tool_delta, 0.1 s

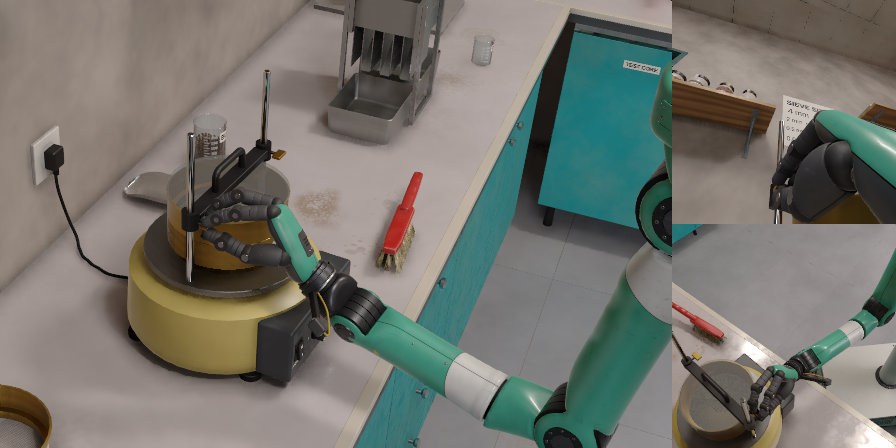R -113 967 1436, -99 4 16, 1 -95 30, 4, tips 21 44 153, 30 65 154, 6 72 155. Camera 1257, 4 55 83, 100 -8 0

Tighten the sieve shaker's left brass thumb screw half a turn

R499499501500500500502t500500500i500502500m500502500
